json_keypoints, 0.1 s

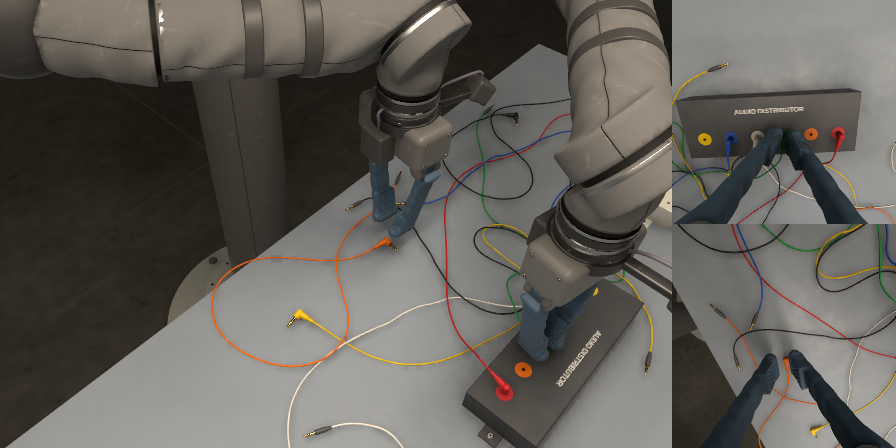R 481 82 42, 0 -1 -100, 96 27 0, 14. L 689 153 44, 1 0 -100, 23 -97 0, 6. Camera 923 -159 594, -62 23 -75, 36 93 0
{"right": {"points": [480.4, 83.3, 161.8, 464.6, 77.3, 41.8, 497.4, 86.3, 41.9]}, "left": {"points": [688.3, 153.0, 164.3, 692.0, 140.2, 44.4, 686.2, 165.3, 44.3]}}

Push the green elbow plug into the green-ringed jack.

{"right": {"points": [481.3, 83.5, 161.1, 465.4, 77.4, 41.1, 498.2, 86.5, 41.1]}, "left": {"points": [689.2, 153.0, 159.3, 691.5, 142.9, 39.3, 687.0, 162.4, 39.3]}}
